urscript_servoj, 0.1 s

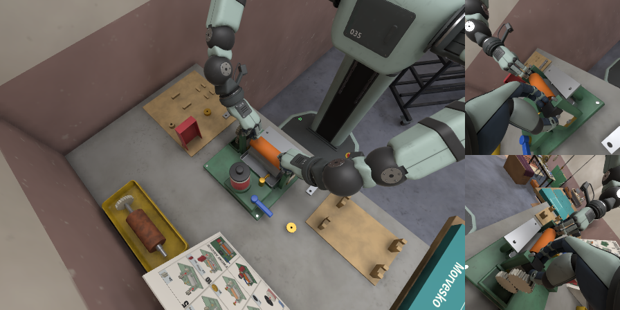R joints 126 19 26 90 -7 -39 -86, 517 -80 126, 2 0 -100, -2 100 0, 23, tips 13 22 104, 19 57 105, 4 58 104, -9 35 47. L joints 124 17 22 85 -13 -46 -79, 517 91 126, -8 0 -100, 0 100 0, 30, tips 13 -17 105, 20 -60 105, 5 -60 104, -8 -34 55. Torso joints 695. Base. Camera 779 166 715, -26 -34 -90, -72 69 -5
servoj([2.1997, 0.3309, 0.4525, 1.5751, -0.1210, -0.6815, -1.5018]) # right
rq_move(183) # right
set_thumb([0.013, 0.022, 0.104]) # right
set_index([0.019, 0.057, 0.105]) # right
set_middle([0.004, 0.058, 0.104]) # right
set_ring([-0.009, 0.035, 0.047]) # right
servoj([2.1729, 0.3042, 0.3893, 1.4846, -0.2330, -0.8036, -1.3724]) # left
rq_move(160) # left
set_thumb([0.013, -0.017, 0.105]) # left
set_index([0.020, -0.060, 0.105]) # left
set_middle([0.005, -0.060, 0.104]) # left
set_ring([-0.008, -0.034, 0.055]) # left
set_torso([0.695])
set_base([0.000, 0.000, 0.0000])

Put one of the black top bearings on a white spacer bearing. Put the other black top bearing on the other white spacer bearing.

servoj([2.2243, 0.3334, 0.4555, 1.5838, -0.1170, -0.6955, -1.4907]) # right
rq_move(125) # right
set_thumb([0.013, 0.011, 0.105]) # right
set_index([0.019, 0.063, 0.106]) # right
set_middle([0.004, 0.068, 0.107]) # right
set_ring([-0.008, 0.036, 0.047]) # right
servoj([2.1951, 0.2991, 0.3937, 1.4872, -0.2279, -0.8297, -1.3582]) # left
rq_move(147) # left
set_thumb([0.013, -0.018, 0.105]) # left
set_index([0.021, -0.062, 0.106]) # left
set_middle([0.006, -0.067, 0.106]) # left
set_base([0.000, 0.000, -0.0001])
